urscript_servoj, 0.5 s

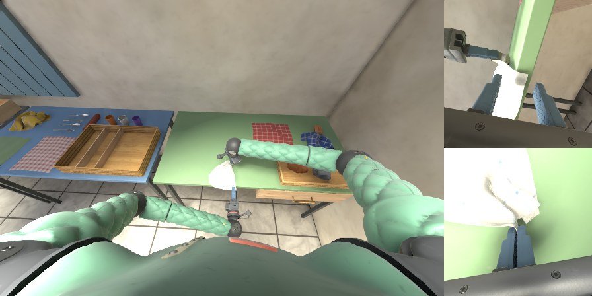R joints 50 34 -86 104 43 -77 -48, 656 -66 851, 18 0 -98, 83 53 15, 2. L joints 31 20 -109 97 -60 -96 21, 478 -70 794, 100 -4 -6, -6 0 -100, 47. Torso joints 916. Base. Head 0 52. Camera 137 -2 1667, 61 0 -79, 0 -100 0
servoj([0.8789, 0.6020, -1.5063, 1.8165, 0.7525, -1.3440, -0.8434]) # right
rq_move(251) # right
servoj([0.5410, 0.3455, -1.8955, 1.6847, -1.0409, -1.6766, 0.3630]) # left
rq_move(146) # left
set_torso([0.916])
set_base([0.000, 0.000, 0.0000])
set_head([0.0008, 0.9085])

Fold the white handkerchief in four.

rq_move(254) # right
servoj([0.5589, 0.3428, -1.8970, 1.6776, -1.0285, -1.6710, 0.3689]) # left
rq_move(152) # left
set_base([0.000, 0.000, 0.0003])
set_head([0.0029, 0.9083])
